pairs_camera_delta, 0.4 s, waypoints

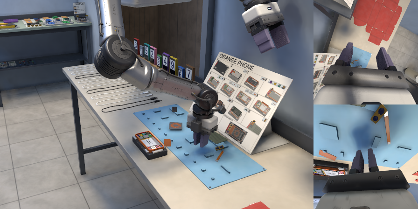R 157 130 1167, 0 91 41, 77 26 -58, 15. L 304 -157 854, 37 93 -5, -76 27 -59, 63. Base. Camera 645, 0 -91 -41

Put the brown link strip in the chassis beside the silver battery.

R: position x=+74 y=+19 z=+4 rotation rx=+0.2 ry=-10.2 rz=-4.7 | L: position x=+0 y=+0 z=+0 | base forward=+0 left=+0 turn_left=+0.0
